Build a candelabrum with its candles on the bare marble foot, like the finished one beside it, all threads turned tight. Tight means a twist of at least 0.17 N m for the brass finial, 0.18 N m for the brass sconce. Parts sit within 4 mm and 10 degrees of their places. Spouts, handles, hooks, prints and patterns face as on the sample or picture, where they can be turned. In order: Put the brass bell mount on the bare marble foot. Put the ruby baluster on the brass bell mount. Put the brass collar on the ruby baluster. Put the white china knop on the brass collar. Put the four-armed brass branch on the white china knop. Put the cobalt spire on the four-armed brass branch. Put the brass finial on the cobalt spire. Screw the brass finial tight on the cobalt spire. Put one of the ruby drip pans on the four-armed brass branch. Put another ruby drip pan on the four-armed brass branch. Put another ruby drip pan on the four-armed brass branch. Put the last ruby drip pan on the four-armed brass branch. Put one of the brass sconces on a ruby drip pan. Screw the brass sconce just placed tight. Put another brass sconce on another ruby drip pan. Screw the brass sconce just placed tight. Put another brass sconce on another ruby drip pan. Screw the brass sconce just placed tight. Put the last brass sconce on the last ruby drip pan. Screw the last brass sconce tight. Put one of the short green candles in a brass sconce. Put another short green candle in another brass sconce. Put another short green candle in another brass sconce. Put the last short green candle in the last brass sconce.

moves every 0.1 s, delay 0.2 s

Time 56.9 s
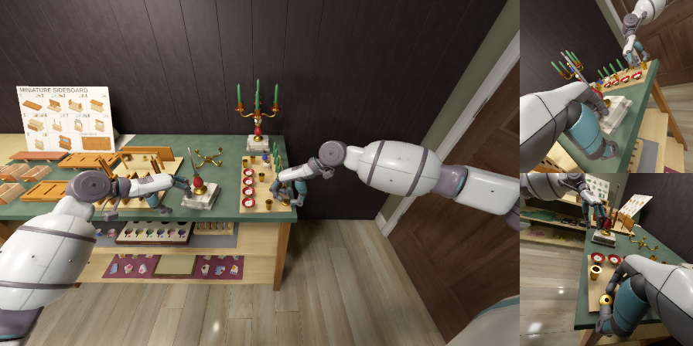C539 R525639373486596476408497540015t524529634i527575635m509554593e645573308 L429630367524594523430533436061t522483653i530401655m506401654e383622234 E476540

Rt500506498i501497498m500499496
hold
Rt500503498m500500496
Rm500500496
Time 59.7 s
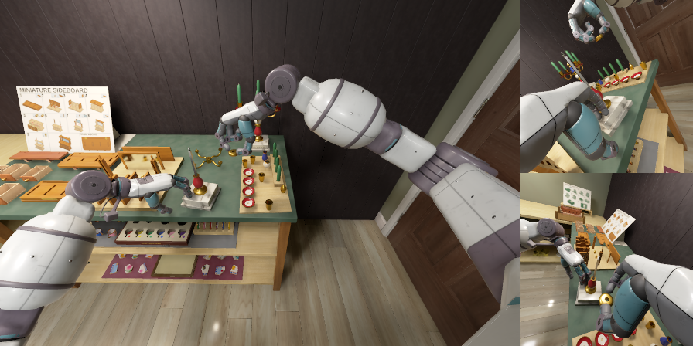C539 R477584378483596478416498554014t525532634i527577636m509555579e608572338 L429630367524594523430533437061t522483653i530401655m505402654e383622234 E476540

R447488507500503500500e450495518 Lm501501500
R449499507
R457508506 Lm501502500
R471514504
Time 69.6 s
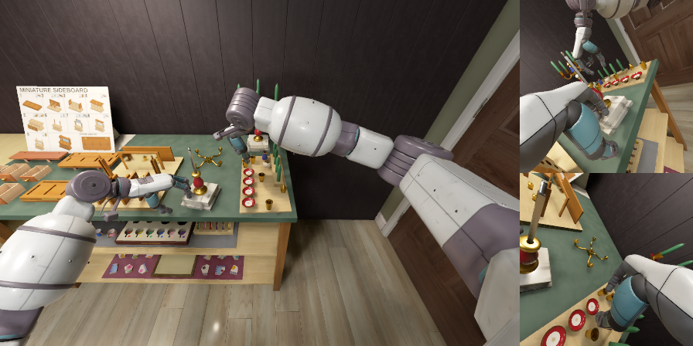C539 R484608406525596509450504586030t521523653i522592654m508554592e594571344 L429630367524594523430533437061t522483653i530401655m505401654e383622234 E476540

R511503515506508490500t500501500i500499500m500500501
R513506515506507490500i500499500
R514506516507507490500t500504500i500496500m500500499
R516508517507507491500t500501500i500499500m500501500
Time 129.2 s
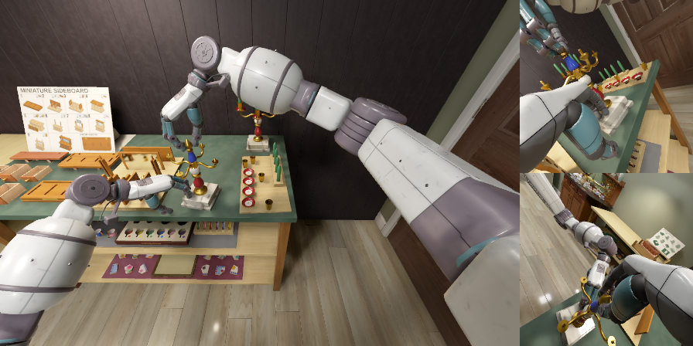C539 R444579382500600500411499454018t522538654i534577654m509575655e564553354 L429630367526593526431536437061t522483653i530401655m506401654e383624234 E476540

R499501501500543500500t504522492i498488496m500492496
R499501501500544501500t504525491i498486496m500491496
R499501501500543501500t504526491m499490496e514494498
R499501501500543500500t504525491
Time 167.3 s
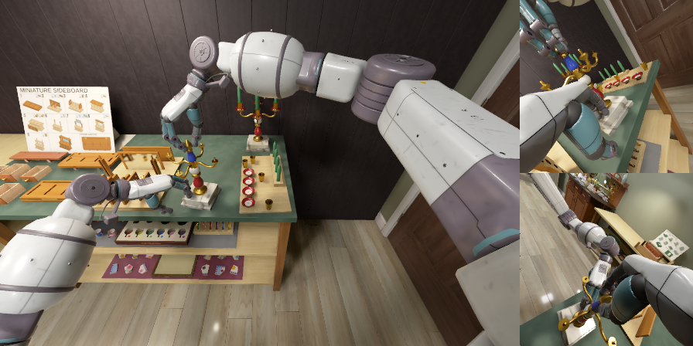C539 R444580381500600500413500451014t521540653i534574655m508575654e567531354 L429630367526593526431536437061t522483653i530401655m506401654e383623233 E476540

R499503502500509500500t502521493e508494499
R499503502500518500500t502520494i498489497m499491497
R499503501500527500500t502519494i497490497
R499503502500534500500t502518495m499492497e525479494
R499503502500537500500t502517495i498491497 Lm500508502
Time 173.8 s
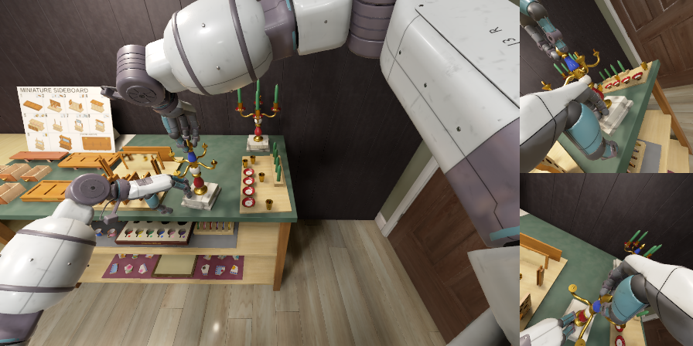C539 R444580381500600500522500597013t519541652i533574654m509577654e550497346 L429630367526593526431536437061t522483653i530401655m506401655e383623234 E476540

R501501503499509500500
R500501503500512500500
R500501503500515499500
R500501503500516499500
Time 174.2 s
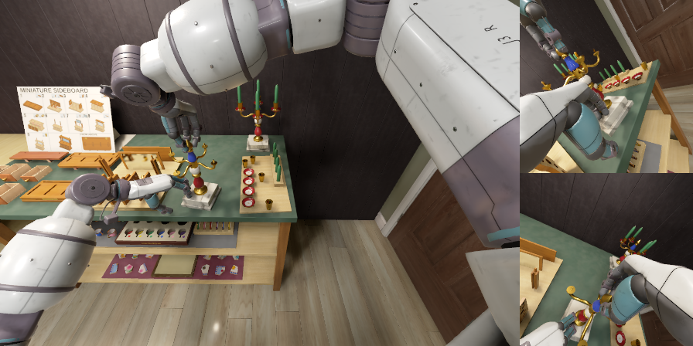C539 R444580381500600500531500595013t520541652i535573654m509576654e547497346 L429630367526593526431536437061t522483653i530401655m506401655e383623234 E476540

R500501503499513499500
hold
hold
Rt508529489i497487495m499488495
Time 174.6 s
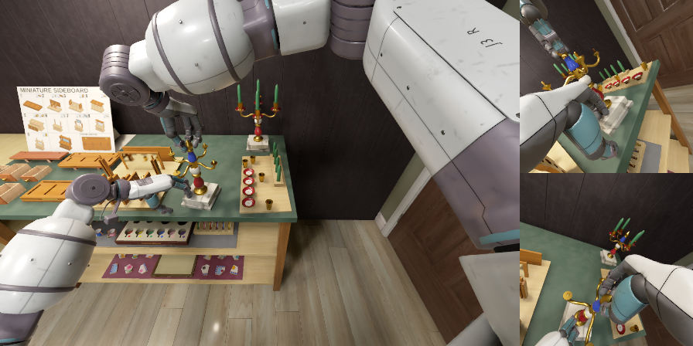C539 R444580381500600500548500588013t519541652i535573654m509576653e542497346 L429630367526593526431536437061t522483653i530401655m506401654e383623234 E476540

Rt504513496i498494498m500494498
Rt500499500i500501500m501500500
R501501503500499500500m500501500
R500502502500492500500i500501500e510497500
R500502502500483500500t500501500i500501500m500501500
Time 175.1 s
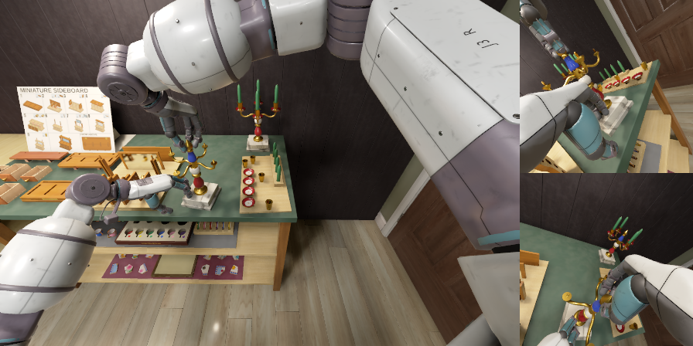C539 R444580381500600500550500587016t519539653i535574654m509577654e541498345 L429630367526593526431536437061t522483653i530401655m506401654e383623233 E476540

R500502502500472500500t500500499i500502500m500502500e530498502
R500502502500464500500t500499500i500503500m500503500
R500501502500459501500t500499500i500502500e544502502
R500501502499460501500t502499501i499499501m500499501
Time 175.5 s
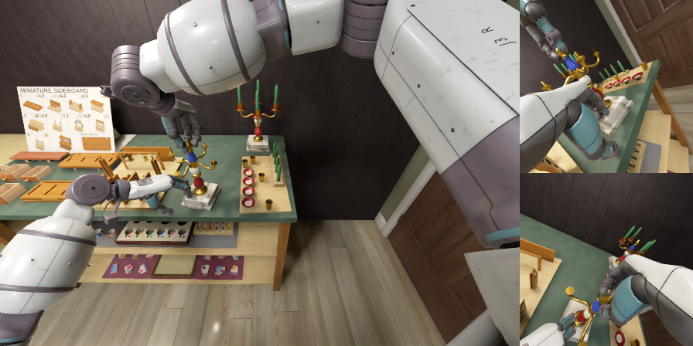C539 R444581382501600500524500597019t519538653i535576654m509579654e547497346 L429630367526593526431537437061t522483653i530401655m506401654e383623234 E476540

R500501502499466501500i499496501m500495501
R499502502500474501500i499495500
R499502502500485501500i499498499m500495500
Rt500502500i499497499m500499500
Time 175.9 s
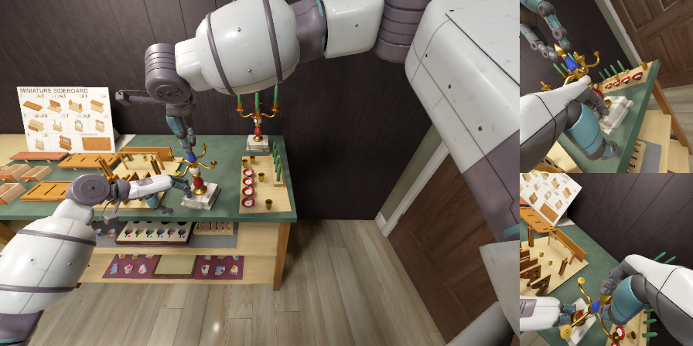C539 R444580382501600500474500597020t521536653i534576655m509577655e562499347 L429630367526593526431536437061t522483653i530401655m506401654e383623233 E476540

Rt501515496i498491497m500494497
Rt503527491i498484495m499488494
Rt504532488i497482494m499486493
R499501502500503500500t503524492i497485495m500490495e497496499
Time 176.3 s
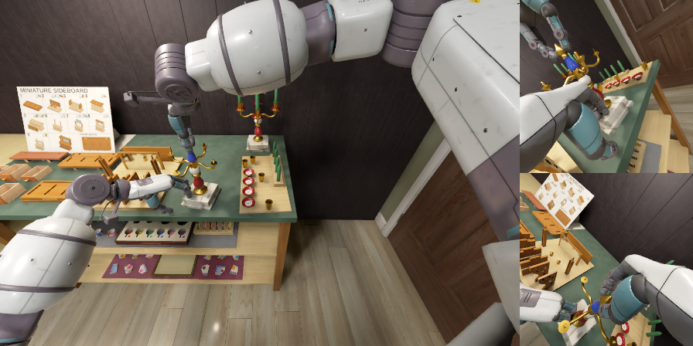C539 R444580382500600500466500594015t521539653i534575655m509575654e567501347 L429630367526593526431536437061t522483653i530401655m506401654e383623233 E476540

R498501501500508500500t503523492i497486495e491495499 Lm501509500
R498502501500513500500t504524492
R498502501499515500500t504523492
R498502501499516499500t505525491i497485495m499488495e482492498
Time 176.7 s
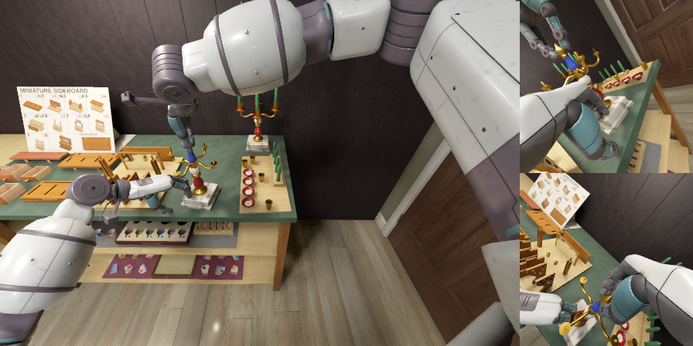C539 R444580381500600500472500596014t520540653i534574655m509575654e565500347 L429630367526593526431536437061t522483653i530401655m506401654e383623233 E476540

R498502501500516499500t507528490i496484494m499486494
R498501501500516499500t508529489m498485493 Lm500508501
R499502502500516499500
R499502502499514499500t510527490
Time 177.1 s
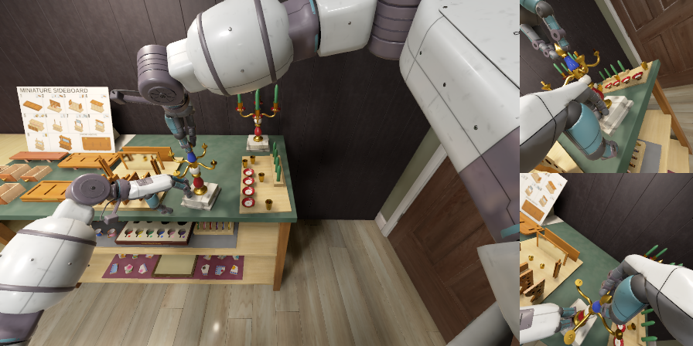C539 R444580381500600500491500600013t518540652i534572655m509575654e559498346 L429630367526593526431536437061t522483653i530401655m506401654e383623233 E476540

R499501502500510499500
R500501502500507500500
R500501501500506500500t512526491m500486494
R499502502500500500500 Lm500509501
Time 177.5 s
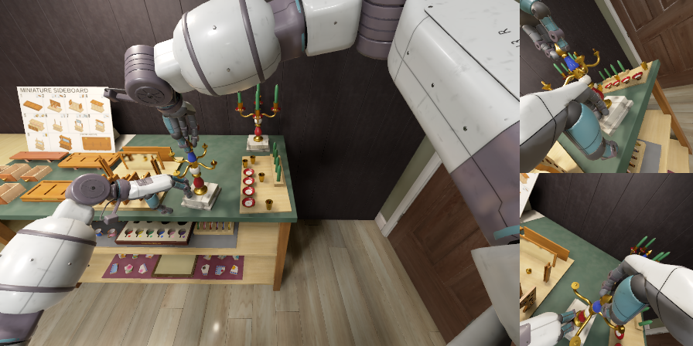C539 R444580381500600500510500599012t516541652i534572655m508575654e554498346 L429630367526593526431536437061t522483653i530401655m506401654e383623233 E476540

hold
hold
hold
Rt513526490
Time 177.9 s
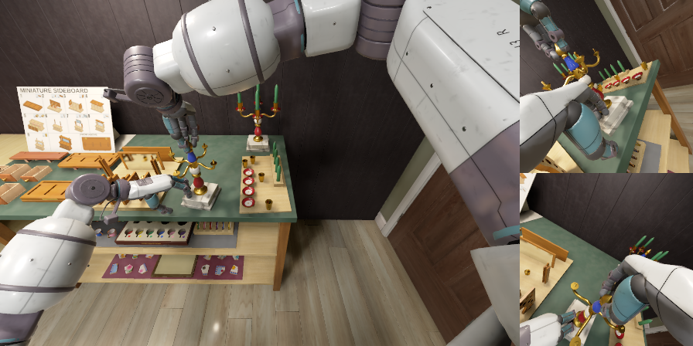C539 R444580381500600501511499599013t517541652i534572655m508575654e553498347 L429630367526593526431536437061t522483653i530401655m506401654e383623233 E476540

hold
R500502502499504500500
R500501502499509500500
R500501502499513499500
R499502502499515499500t513527490
R500502502499512499500e486497498
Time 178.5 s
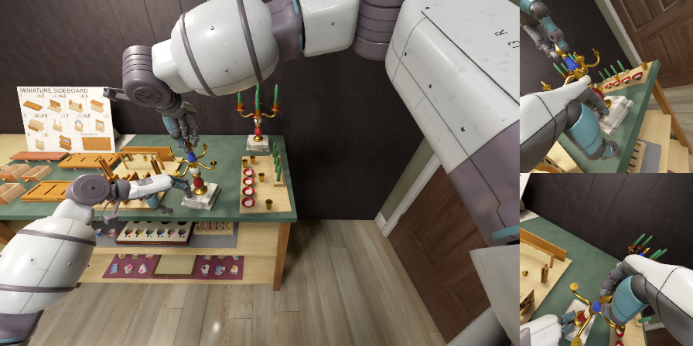C539 R444580381499600500515500599013t517540652i534572655m508575654e552498347 L429630367526593526431536437061t522483653i530401655m506401654e383623233 E476540

hold
Rt514527490
hold
R500501502500501500500
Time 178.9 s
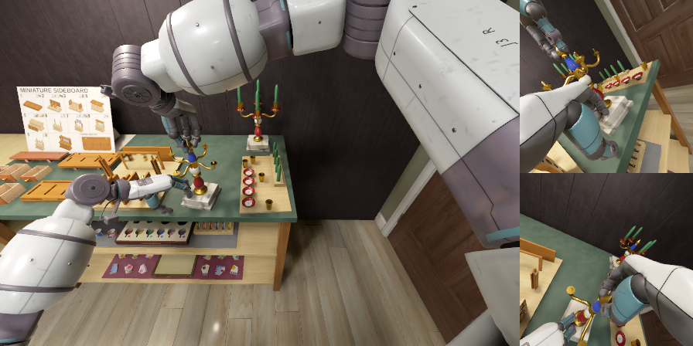C539 R444580381500600500530500596013t518540652i534572655m508575654e548497346 L429630367526593526431536437061t522483653i530401655m506401654e383623233 E476540

hold
Lm500510500
Rt510519494i498489496m500491496
Rt503506499i499497499m500497499
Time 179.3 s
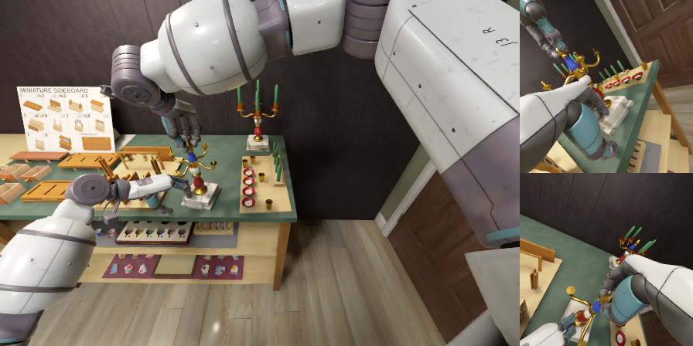C539 R444580381500600500530500595013t519540652i534572655m508575654e548497346 L429630367526593526431536437061t522483653i530401655m506401654e383623233 E476540

Rt500499500i500501500m500501500
R500502502
Ri499501500
Rt500499500i499501500m500501500 Lm500509501
Rt500497500i499503500m500503500
Rt501494500i500508499m500507500
Rt502495500i500509499m500506500
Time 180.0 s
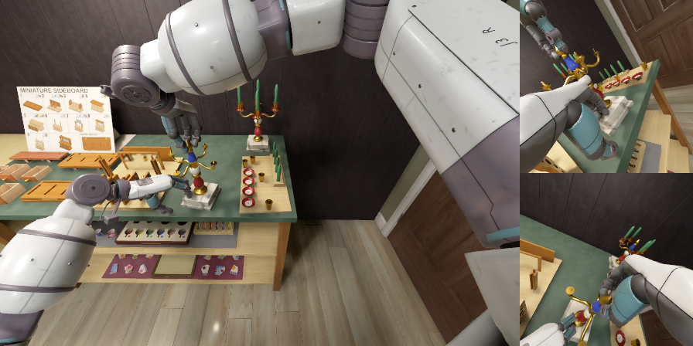C539 R444580381500600500530500595018t518538653i534575655m508577654e547497346 L429630367526593526431536437061t522483653i530401655m506401654e383623233 E476540

Rt502498500i500506499m501503500
Ri500501500
Rt501501500
Rt501500501
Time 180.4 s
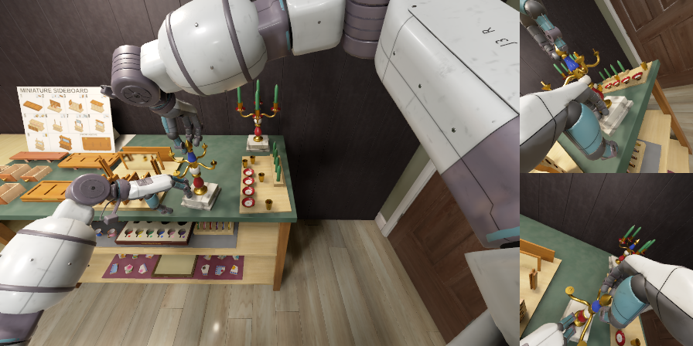C539 R444580381500600500531500595030t520533653i534584654m509583654e547497346 L429630367526593526431536437061t522483653i530401655m506401654e383623234 E476540

hold
R499500502
R499494502
R499489502
R499491502
hold
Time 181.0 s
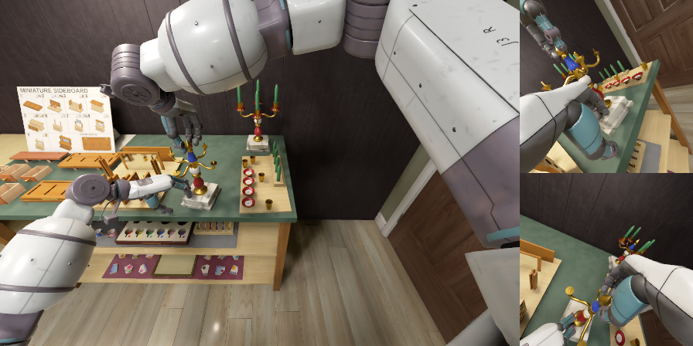C539 R444579381500600500530500595029t521533653i534583654m509583654e548497346 L429630367526593526431536437061t522483653i530401655m506401654e383623233 E476540

hold
hold
hold
R513501503499498500500
R527500504500495500500e532497500
